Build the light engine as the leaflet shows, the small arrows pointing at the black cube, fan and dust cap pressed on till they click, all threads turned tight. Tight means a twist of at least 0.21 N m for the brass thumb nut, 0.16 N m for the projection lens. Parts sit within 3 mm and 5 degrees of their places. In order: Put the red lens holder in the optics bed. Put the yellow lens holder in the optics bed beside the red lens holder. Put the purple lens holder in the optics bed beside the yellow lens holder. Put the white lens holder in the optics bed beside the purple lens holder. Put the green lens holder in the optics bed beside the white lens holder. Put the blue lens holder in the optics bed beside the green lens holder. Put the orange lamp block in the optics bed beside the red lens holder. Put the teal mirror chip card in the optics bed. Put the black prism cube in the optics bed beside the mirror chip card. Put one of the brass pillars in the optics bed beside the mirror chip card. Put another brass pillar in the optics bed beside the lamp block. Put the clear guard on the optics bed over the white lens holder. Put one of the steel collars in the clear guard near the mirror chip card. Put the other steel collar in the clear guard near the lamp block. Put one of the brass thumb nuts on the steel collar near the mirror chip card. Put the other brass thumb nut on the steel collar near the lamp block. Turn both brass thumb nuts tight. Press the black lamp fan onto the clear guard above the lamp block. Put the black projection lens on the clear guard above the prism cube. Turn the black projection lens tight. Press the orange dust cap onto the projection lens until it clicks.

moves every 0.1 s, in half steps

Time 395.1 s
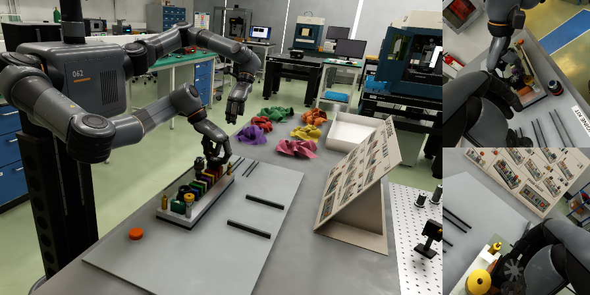C523 R504608478502600502592499462034t518523623i526574624m506574624r486543556e434568406 L518588522499600500528500596038t517481623i526426624m506426625r487460567e461523598

R499516498
R500522500
R500526500
R500528500
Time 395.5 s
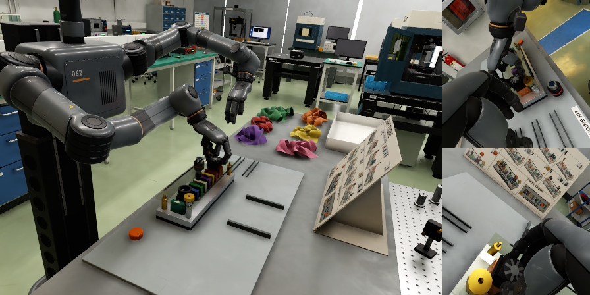C523 R504608478503600502592498462034t518524623i526574624m506573624r486543556e434569407 L517588522499600500528500596038t517481623i526426624m506426625r487460567e461523598

Rt502530490m500485496
R499524498
R499516498
R499508498
R499502498 L504500498
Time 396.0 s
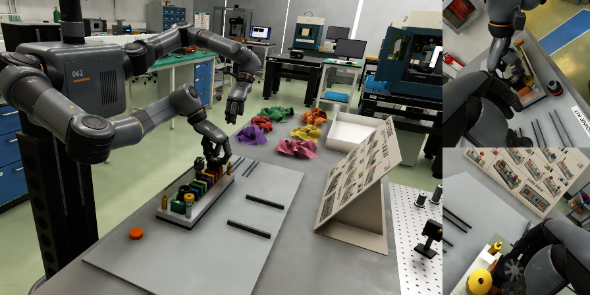C523 R504608478502600502592499462034t517524623i526574624m506574624r486543556e434569407 L518588522499600500528500596038t517481623i526426624m506426625r487460567e461523598

R499496498
R499496498
hold
hold
